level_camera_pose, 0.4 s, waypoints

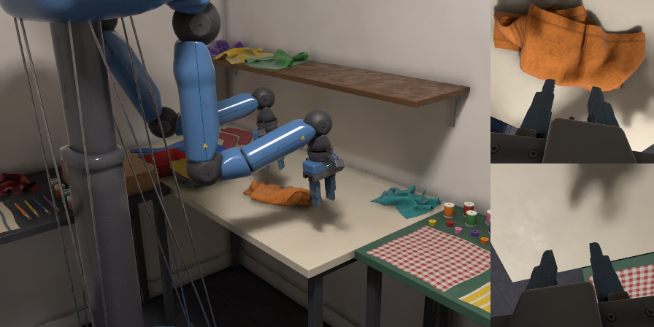R 188 643 1445, 7 100 5, 81 -9 57, 42. L 62 640 1722, 12 99 -4, 91 -12 -40, 42. Base. Camera 766, -2 34 94, 100 5 0
R547661611507600505581491557042 L516660681512599496591488460042 B500500500

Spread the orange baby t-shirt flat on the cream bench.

L501659695508600500562495422042
